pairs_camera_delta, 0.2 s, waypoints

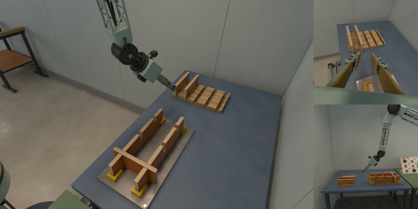R 70 -101 993, 58 32 75, 57 49 -66, 43. Base. Camera 743, -1 -78 -63

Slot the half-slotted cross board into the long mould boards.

position x=+21 y=-33 z=+41 rotation rx=+1.5 ry=-9.2 rz=-6.7 | base forward=+0 left=+0 turn_left=+0.0
